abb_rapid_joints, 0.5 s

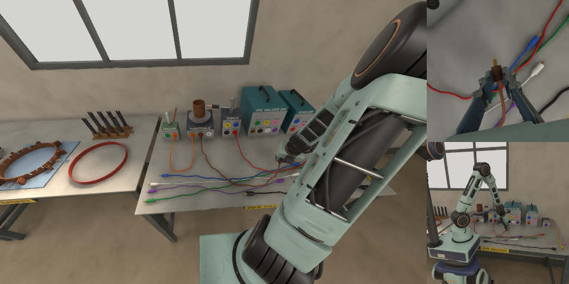R joints 44 25 9 130 28 0 -39, 432 -261 874, 38 -19 -91, -42 -91 1, 20. Torso joints 344. Base. Head -4 46. Camera 0 129 1481, 69 -5 -72, -7 -100 0
MoveAbsJ [43.5,25.4,9.4,130.0,27.7,0.1,-38.9], vmax, fine, tool0;
g_MoveTo 20.4;
Set_torso [343.9];
Set_base [0.0,0.0,0.0];
Set_head [-4.1,46.0];

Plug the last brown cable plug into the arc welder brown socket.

MoveAbsJ [36.3,31.2,11.1,117.3,20.6,9.5,-41.0], vmax, fine, tool0;
g_MoveTo 0.3;
Set_base [0.2,0.0,0.0];
Set_head [-3.9,45.9];
